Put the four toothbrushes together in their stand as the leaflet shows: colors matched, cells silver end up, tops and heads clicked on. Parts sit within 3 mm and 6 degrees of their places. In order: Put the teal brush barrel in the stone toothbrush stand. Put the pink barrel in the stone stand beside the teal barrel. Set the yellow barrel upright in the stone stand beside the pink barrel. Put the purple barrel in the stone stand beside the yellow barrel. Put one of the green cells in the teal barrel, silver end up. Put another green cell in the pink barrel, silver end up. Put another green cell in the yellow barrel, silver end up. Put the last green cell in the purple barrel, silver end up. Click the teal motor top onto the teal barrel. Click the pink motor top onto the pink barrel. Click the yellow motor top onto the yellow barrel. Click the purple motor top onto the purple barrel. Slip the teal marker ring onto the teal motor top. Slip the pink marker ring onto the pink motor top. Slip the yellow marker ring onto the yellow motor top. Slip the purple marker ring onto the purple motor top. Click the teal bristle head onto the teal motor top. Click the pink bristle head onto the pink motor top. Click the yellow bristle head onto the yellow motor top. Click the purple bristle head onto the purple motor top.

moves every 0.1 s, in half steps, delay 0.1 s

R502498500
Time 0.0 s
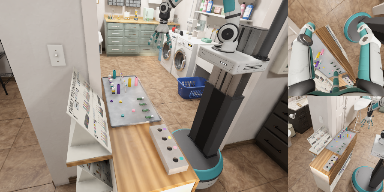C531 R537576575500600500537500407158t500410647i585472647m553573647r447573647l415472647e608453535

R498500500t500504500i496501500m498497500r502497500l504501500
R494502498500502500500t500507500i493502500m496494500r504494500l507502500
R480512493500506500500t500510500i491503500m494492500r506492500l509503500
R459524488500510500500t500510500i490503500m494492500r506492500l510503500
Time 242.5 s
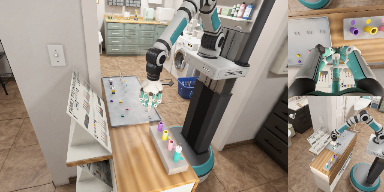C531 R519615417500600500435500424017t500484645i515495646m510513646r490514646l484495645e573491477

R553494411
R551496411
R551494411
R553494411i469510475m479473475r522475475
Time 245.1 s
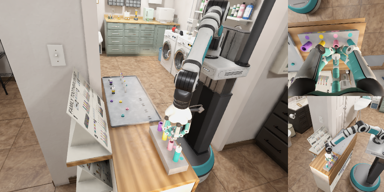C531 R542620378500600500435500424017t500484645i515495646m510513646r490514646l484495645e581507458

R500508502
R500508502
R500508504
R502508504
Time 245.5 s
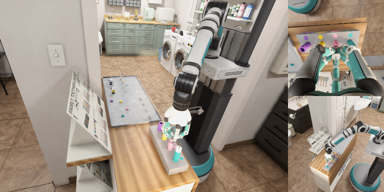C531 R542623378500600500435500424017t500484645i515495646m510513646r490514646l484495645e581508458

R502508504
R502508502
R500508502
R500508504
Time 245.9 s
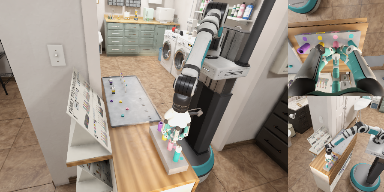C531 R542625378500600500435500424017t500484645i515495646m510513646r490514646l484495645e581509457

R502510504
R502510502
R502508502
R500512504
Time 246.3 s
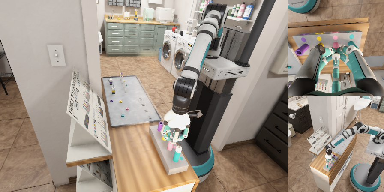C531 R542627378500600500435500424017t500484645i515495645m510513646r490514646l484495645e580510456

R500516504
R502520504
R502524504
R502528506t500523485i468510475m480472474r520473475
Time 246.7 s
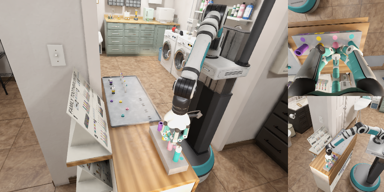C531 R542627378500600499435499424017t500484645i515495645m510513646r490514645l484495645e580511456

R500498502500500500500
R500498504
hold
hold
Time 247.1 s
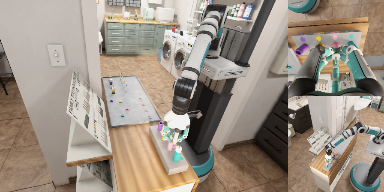C531 R542627378500600499435500424017t500484645i515495645m510513646r490514645l484495645e580511456

hold
hold
R502498502
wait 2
R500498504
hold
R502498502
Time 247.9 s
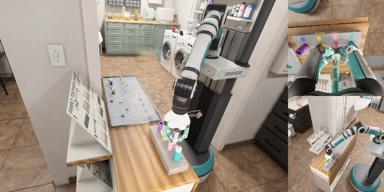C531 R542627378500600499435500424017t500484645i515495645m510513646r490514645l484495645e580510456

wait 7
Rt500519488i473509480m483477480r517478481l526508481
Rt500508496i489504494m493490494r507491494l511503494
Rt500499500i500500501m500500501r500500501l500500501
Ri501500500m501500500r500501500l499500500
Rm500500499
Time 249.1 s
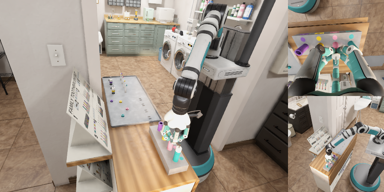C531 R542627378500600499435499424020t500482646i517494647m511514647r489515647l483494646e580510456

Rt500500499i500500499m500500499r500500499l500500499
Rt500498499i502499499m501502499r499501499l498500499
Rt500493500i507498500m504506500r496505500l494498500
Rt500491501i509497500m505508500r495507500l491497501
Rt500494501m504506500l493498501
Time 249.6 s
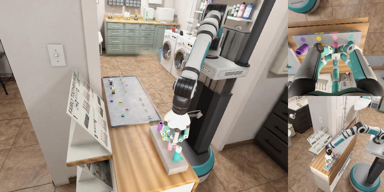C531 R542627378500600499435499424025t500479645i519494646m512516646r488516646l480494645e580510456

Ri503499501r498503501l497499501
R500492504m500501501
R500486506
R500464506502502500500
